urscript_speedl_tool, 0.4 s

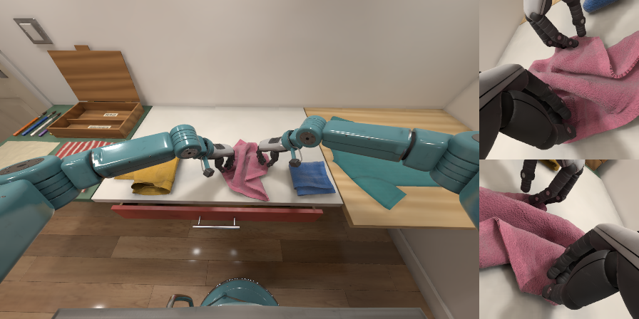R 101 478 385, 0 100 0, -82 0 57, 8, tips 15 35 125, 21 58 126, 4 59 125. L -53 478 359, 0 100 0, -70 0 -71, 8, tips 15 -35 125, 21 -58 125, 4 -58 125. Base. Head 0 50. Camera 624, 0 77 64, 100 0 0

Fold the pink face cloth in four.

speedl(in_tool([0.000, 0.000, 0.021, 0.00, 0.00, 0.00]), a=5) # right
rq_move(234) # right
set_thumb([0.000, 0.000, 0.000]) # right
set_index([0.000, 0.000, 0.000]) # right
set_middle([0.000, 0.000, 0.000]) # right
speedl(in_tool([0.000, 0.001, 0.022, 0.00, 0.00, 0.00]), a=5) # left
rq_move(234) # left
set_thumb([0.000, 0.000, 0.000]) # left
set_index([0.000, 0.000, 0.000]) # left
set_middle([0.000, 0.000, 0.000]) # left
set_base([0.000, 0.000, 0.000])
set_head([0.00, 0.00])
